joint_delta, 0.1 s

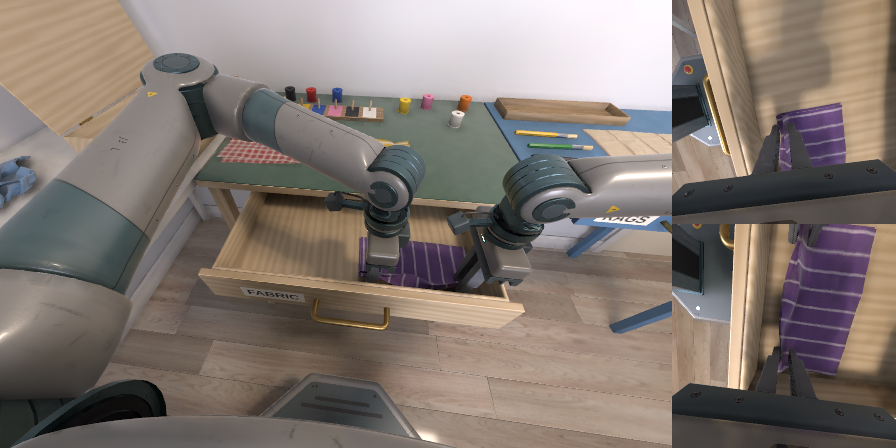R joints 104 51 -107 141 -90 79 -1, 401 -224 722, 0 0 -100, 100 0 0, 16. L joints 97 10 -97 124 92 -81 23, 401 -38 722, 0 0 -100, 100 0 0, 16. Torso joints 471. Base. Camera 132 8 1192, 64 8 -76, 12 -99 0

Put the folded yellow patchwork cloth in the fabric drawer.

R501498501500502502502500 L501500501499502499499500 B500500500
